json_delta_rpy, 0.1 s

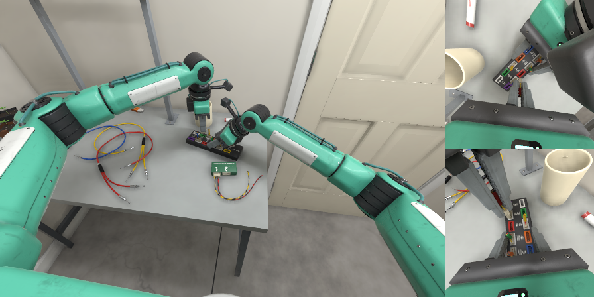R 666 122 35, 22 67 -71, 95 -31 0, 52. L 661 161 97, 0 1 -100, -96 -29 0, 6. Camera 135 12 531, 70 10 -71, 15 -99 0

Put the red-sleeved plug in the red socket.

{"left": {"position": {"x": -0.9, "y": -0.1, "z": -5.7}, "rotation": {"roll": 0.0, "pitch": -0.3, "yaw": -8.2}, "grip": 0.00}}
